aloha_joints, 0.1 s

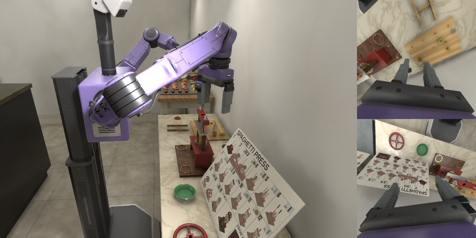R joints 148 59 61 99 -7 -137 65, 438 -312 412, 0 0 -100, -41 91 0, 94. L joints 145 28 28 99 -21 -73 10, 520 215 232, 2 -3 -100, 68 74 -1, 38. Torso joints 714. Base. Camera 229 -991 673, 12 90 -41, 99 -12 1
[2.523, 0.487, 0.486, 1.723, -0.370, -1.276, 0.168, 0.41, 2.582, 1.034, 1.058, 1.733, -0.128, -2.395, 1.140, 1.00, 0.714, 0.000, 0.000, 0.000]

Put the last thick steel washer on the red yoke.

[2.465, 0.559, 0.393, 1.697, -0.460, -1.207, 0.156, 0.41, 2.582, 1.034, 1.058, 1.733, -0.128, -2.396, 1.140, 1.00, 0.714, 0.000, 0.000, 0.000]
